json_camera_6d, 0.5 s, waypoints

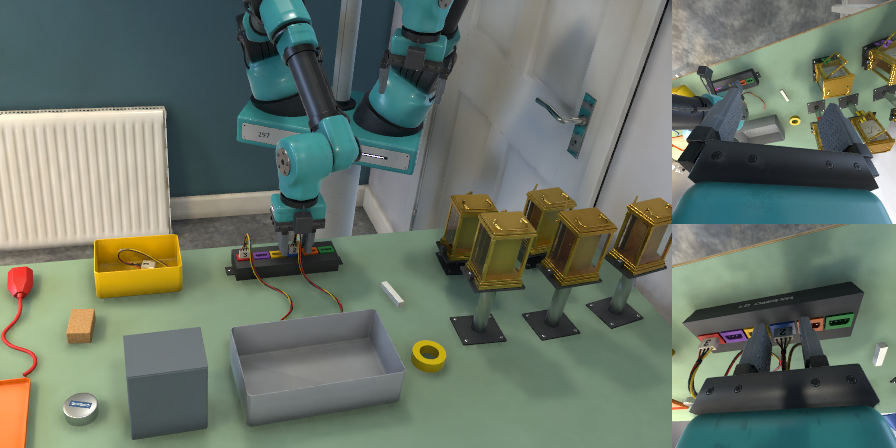R -78 39 1420, -10 83 55, 96 -7 28, 36. L 140 -251 1379, -10 82 57, 97 20 -11, 94. Camera 895, 10 -82 -57
{"right": {"position": [-0.078, 0.039, 1.420], "rotation": [-0.274, -0.559, 0.783, 0.956, -0.073, 0.283], "gripper": 0.036}, "left": {"position": [0.140, -0.251, 1.379], "rotation": [0.204, -0.540, 0.816, 0.974, 0.198, -0.112], "gripper": 0.094}}

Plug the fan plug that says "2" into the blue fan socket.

{"right": {"position": [-0.071, -0.026, 1.375], "rotation": [-0.274, -0.557, 0.784, 0.956, -0.070, 0.285], "gripper": 0.048}, "left": {"position": [0.140, -0.251, 1.379], "rotation": [0.204, -0.540, 0.816, 0.974, 0.198, -0.112], "gripper": 0.094}}
